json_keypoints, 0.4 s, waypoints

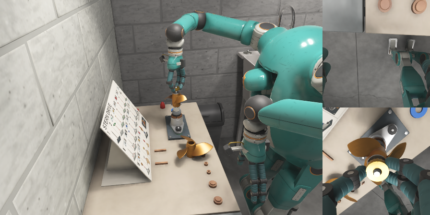R 442 -154 1012, 1 0 -100, -64 -77 -1, 22, tips 0 -20 145, 12 20 146, -12 19 147. L 276 307 906, 0 0 -100, 0 -100 0, 126, tips 0 75 145, 12 -74 147, -12 -74 147. Base. Camera 535 842 1453, -2 -88 -47, -100 5 -5
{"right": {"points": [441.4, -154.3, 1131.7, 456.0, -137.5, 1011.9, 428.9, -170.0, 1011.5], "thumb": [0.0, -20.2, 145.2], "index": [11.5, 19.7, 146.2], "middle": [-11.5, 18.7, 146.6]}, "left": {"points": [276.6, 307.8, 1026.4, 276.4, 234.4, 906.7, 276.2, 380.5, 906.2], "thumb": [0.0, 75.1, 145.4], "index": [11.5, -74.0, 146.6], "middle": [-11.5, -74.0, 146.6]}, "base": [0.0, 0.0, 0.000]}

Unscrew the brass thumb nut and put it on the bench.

{"right": {"points": [441.1, -155.3, 1164.5, 451.4, -143.7, 1044.7, 434.0, -165.2, 1044.3], "thumb": [0.0, 0.2, 136.0], "index": [11.5, 3.1, 140.2], "middle": [-11.5, 2.0, 140.5]}, "left": {"points": [276.5, 307.8, 1026.7, 276.3, 234.4, 906.9, 276.1, 380.5, 906.5]}, "base": [-0.1, 0.2, 0.000]}
